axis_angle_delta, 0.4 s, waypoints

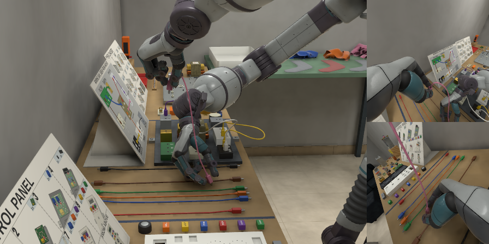R 541 58 29, -58 54 -61, 79 54 -28, 11, tips 22 36 153, 23 81 155, 9 54 93. L 648 122 326, -21 -45 -87, -90 44 -1, 0, tips 22 -45 153, 24 -72 155, 9 -55 82. Base. Camera 658 1147 582, -4 -94 -34, -100 5 0

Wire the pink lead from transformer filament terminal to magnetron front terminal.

right position: 0.0 0.0 0.0; rotation: -0.72 -0.68 -0.09 0.9; gripper: 0.5; thumb: -0.1 0.4 0.0; index: 0.0 -0.5 0.0; middle: 0.0 0.0 0.0
left position: 0.0 0.0 0.0; rotation: 0.78 -0.59 -0.23 0.3; thumb: 0.1 -0.6 -0.2; index: 0.1 0.6 -0.2; middle: 0.0 0.0 0.0
base: 0.0 0.0 0.0
